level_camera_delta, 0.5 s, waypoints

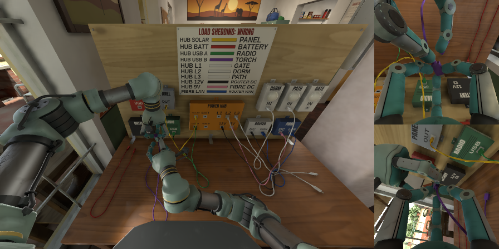R -129 383 392, -41 -2 91, -17 98 -5, 15, tips 0 -16 145, 13 8 145, -14 8 145. L -140 387 436, -3 100 1, -86 -2 -51, 17, tips 0 19 132, 14 -8 132, -12 -7 131. Base. Head 0 36. Camera 608, 0 59 81, 100 0 0

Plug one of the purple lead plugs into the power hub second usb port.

R494498505500499500501t500501502i500500502m501500502 L500500500500500500485t500492495i498506497m500506498
